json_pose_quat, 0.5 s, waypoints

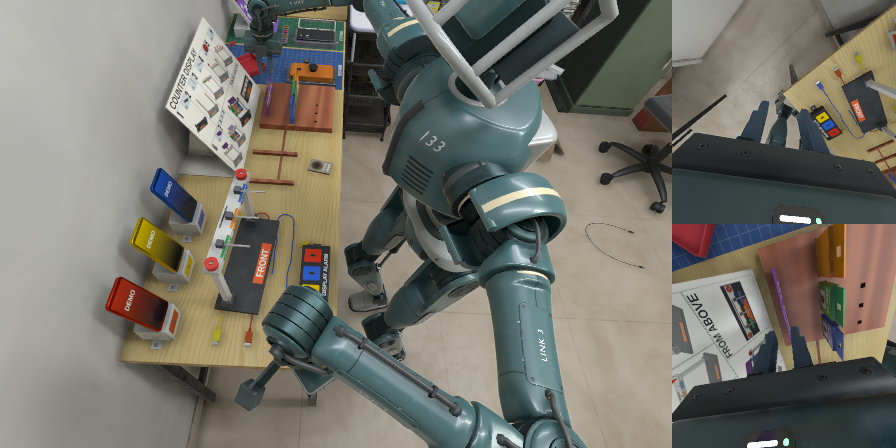R 329 -638 132, 2 1 -100, -96 28 -1, 20. L 392 325 295, -1 2 -100, 37 -93 -2, 42. Base. Camera 409 456 906, -18 -51 -84, -97 24 6
{"right": {"position": [0.329, -0.638, 0.132], "rotation": [0.008, -0.598, 0.801, -0.003], "gripper": 0.020}, "left": {"position": [0.392, 0.325, 0.295], "rotation": [0.009, -0.982, -0.188, 0.005], "gripper": 0.042}, "base": [0.000, 0.000, 0.000]}

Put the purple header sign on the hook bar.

{"right": {"position": [0.327, -0.645, 0.045], "rotation": [0.008, -0.605, 0.796, -0.003]}, "left": {"position": [0.391, 0.325, 0.294], "gripper": 0.043}}
